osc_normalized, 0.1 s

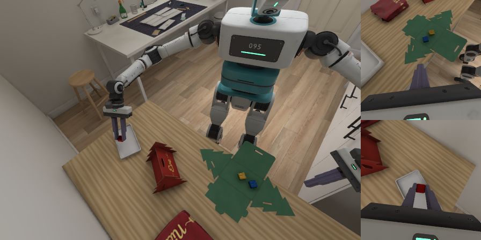R 609 -502 66, 52 13 -85, 24 -97 0, 29. L 520 328 103, 25 -47 -85, -88 -47 1, 0. Base. Camera 879 31 775, -54 -32 -78, -42 90 -9

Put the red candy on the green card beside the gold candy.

[-0.007, 0.061, 0.035, 0.000, 0.001, 0.008, 0.60, 0.000, 0.000, 0.000, 0.000, 0.000, 0.000, 1.00, 0.000, 0.000, 0.000]
